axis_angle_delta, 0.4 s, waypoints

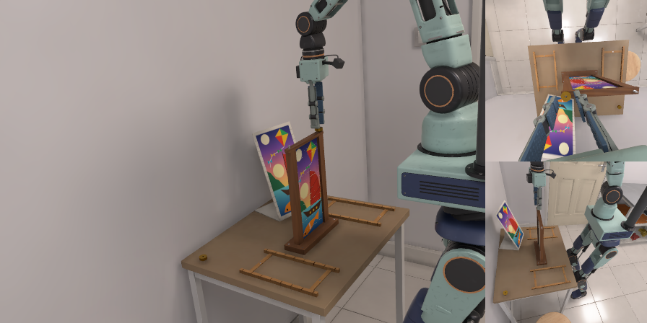R 431 -77 356, 0 1 -100, -21 98 0, 39. Base. Camera -257 1105 703, 61 -72 -32, -78 -61 -12

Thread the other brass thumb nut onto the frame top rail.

position: 2.4 4.1 2.1; rotation: -0.01 0.01 1.00 18.4
base: 0.0 0.0 0.0
